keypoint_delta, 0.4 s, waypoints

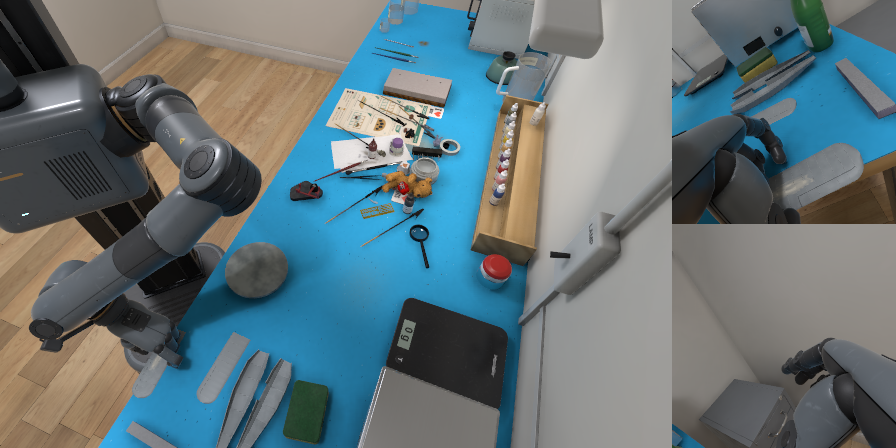R -548 495 46, 85 52 -9, -14 5 -99, 96, tips 17 -13 122, 29 106 123, 6 107 125, -18 107 121. L -354 770 230, -3 99 -10, -98 -1 21, 29, tips 17 -16 108, 27 -78 110, 6 -44 74, -13 -40 67. Camera 774, 0 81 59, 100 0 0

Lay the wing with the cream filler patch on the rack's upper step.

R500500500t500500500i500500500m500500500r500500500 L504507499506501499497500501t500500500i499501499m500499500r500499500
